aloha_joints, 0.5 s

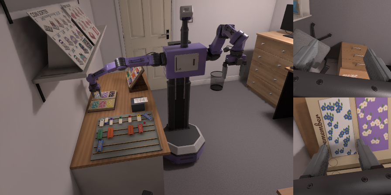R joints 116 74 -73 53 62 -69 -89, -39 -814 48, -21 1 -98, 5 100 0, 57. L joints 144 -4 15 54 30 -109 49, 589 139 410, 0 0 -100, 0 100 0, 94. Torso joints 740. Base. Camera 1535 -436 884, -86 5 -51, 10 99 -8
[2.511, -0.070, 0.255, 0.949, 0.517, -1.903, 0.860, 1.00, 2.021, 1.293, -1.271, 0.917, 1.075, -1.197, -1.554, 0.61, 0.740, 0.000, 0.000, 0.000]

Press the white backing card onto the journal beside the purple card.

[2.507, -0.070, 0.255, 0.944, 0.518, -1.905, 0.860, 1.00, 2.150, 1.448, -1.487, 0.828, 1.423, -1.360, -1.734, 0.61, 0.740, 0.000, 0.000, 0.000]
